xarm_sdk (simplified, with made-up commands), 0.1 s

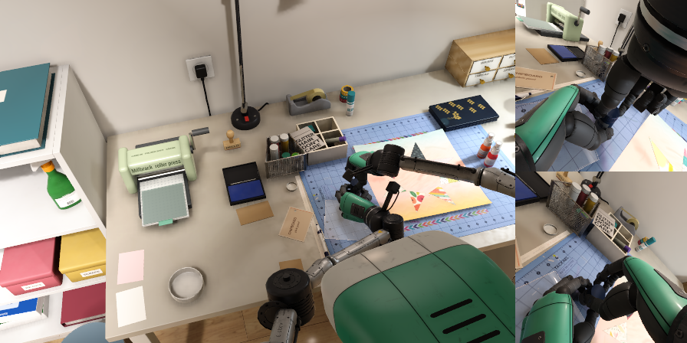R 668 -167 63, 1 -2 -100, 99 13 0, 18, tips 29 29 123, 25 64 126, 5 60 123, -10 42 56, -22 42 51. L 663 -163 31, 76 -39 -53, -47 -88 -2, 22, tips 18 -27 124, 24 -64 125, 6 -64 123, -10 -43 56, -22 -41 51. Camera -58 219 1052, 65 -9 -76, -22 -97 -7
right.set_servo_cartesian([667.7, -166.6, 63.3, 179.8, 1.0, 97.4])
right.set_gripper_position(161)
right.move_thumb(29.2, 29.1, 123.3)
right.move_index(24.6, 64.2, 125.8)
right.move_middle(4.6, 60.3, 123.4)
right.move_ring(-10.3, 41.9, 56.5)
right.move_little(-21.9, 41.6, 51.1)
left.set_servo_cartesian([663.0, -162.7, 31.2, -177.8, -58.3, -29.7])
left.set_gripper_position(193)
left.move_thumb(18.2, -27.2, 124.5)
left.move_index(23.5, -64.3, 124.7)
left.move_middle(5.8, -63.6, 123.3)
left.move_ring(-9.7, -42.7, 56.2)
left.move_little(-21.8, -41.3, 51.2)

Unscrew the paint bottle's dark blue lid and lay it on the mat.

right.set_servo_cartesian([667.6, -165.3, 62.8, 179.8, 0.3, 99.3])
right.set_gripper_position(31)
right.move_thumb(13.3, 62.8, 108.4)
right.move_index(20.8, 43.6, 118.1)
right.move_middle(5.6, 50.1, 118.6)
right.move_ring(-10.6, 42.2, 56.4)
right.move_little(-21.4, 41.4, 51.2)
left.set_servo_cartesian([663.5, -164.3, 29.9, -178.0, -58.3, -30.2])
left.set_gripper_position(60)
left.move_thumb(14.5, -64.4, 108.4)
left.move_index(20.8, -47.0, 118.6)
left.move_middle(5.8, -51.1, 119.6)
left.move_ring(-9.8, -42.5, 56.2)
left.move_little(-21.3, -40.9, 51.6)
